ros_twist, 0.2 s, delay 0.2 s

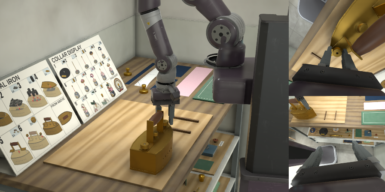R 352 -81 263, -1 68 -73, 100 1 -1, 94. L 118 381 112, 0 0 -100, -30 96 0, 34. Base. Camera -1384 240 818, 92 13 -37, 14 -99 1

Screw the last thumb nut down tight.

right_twist: {linear: {x: 0.000, y: 0.000, z: 0.000}, angular: {x: 0.00, y: 0.00, z: 0.00}}
right_gripper: {position: 0.094}
left_twist: {linear: {x: 0.000, y: 0.000, z: 0.000}, angular: {x: 0.00, y: 0.00, z: 2.02}}
left_gripper: {position: 0.034}
cmd_vel: {linear: {x: 0.000, y: 0.000}, angular: {z: 0.00}}
